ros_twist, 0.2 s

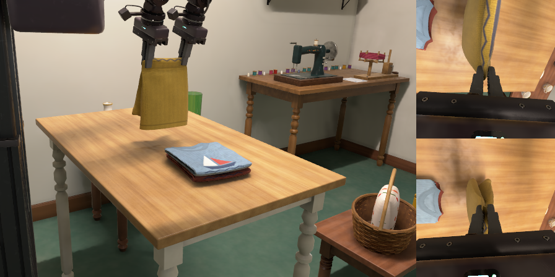R 283 191 1047, -7 25 -97, -38 89 26, 6. L 409 241 1047, -15 22 -96, -35 90 26, 7. Base. Camera 39 -972 1211, 34 88 -32, 94 -35 5

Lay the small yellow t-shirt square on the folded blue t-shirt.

right_twist: {linear: {x: 0.000, y: 0.000, z: 0.000}, angular: {x: 0.00, y: 0.00, z: 0.00}}
right_gripper: {position: 0.005}
left_twist: {linear: {x: 0.000, y: 0.000, z: 0.000}, angular: {x: 0.00, y: 0.00, z: 0.00}}
left_gripper: {position: 0.005}
cmd_vel: {linear: {x: 0.000, y: -0.010}, angular: {z: -0.48}}
